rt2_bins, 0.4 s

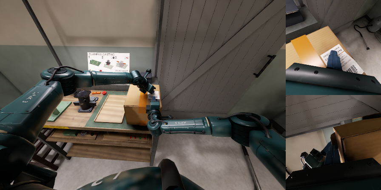R 563 51 214, 99 16 -6, -6 -1 -100, 0. L 648 71 210, 55 -39 -74, -59 -81 -2, 0. Base. Head 13 39. Camera 110 19 605, 76 17 -63, 22 -98 0

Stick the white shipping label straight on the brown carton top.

0 128 128 129 128 127 128 225 128 128 128 128 128 128 255 128 128 128 128 128
